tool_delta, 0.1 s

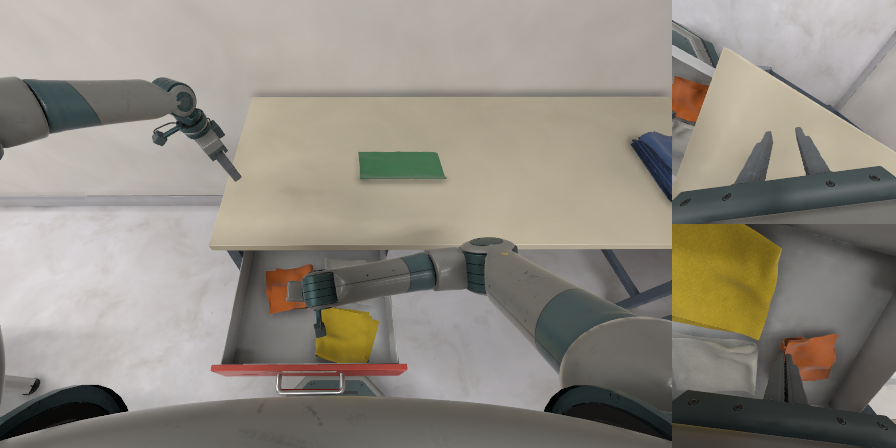R -81 788 295, -19 93 31, -98 -19 -3, 2. L -310 593 602, 16 98 13, -64 0 77, 42. Base. Head 0 55. Camera 1508, 0 82 57, 100 0 0

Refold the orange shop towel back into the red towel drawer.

R505520479504496500498 L500500500 B500500500
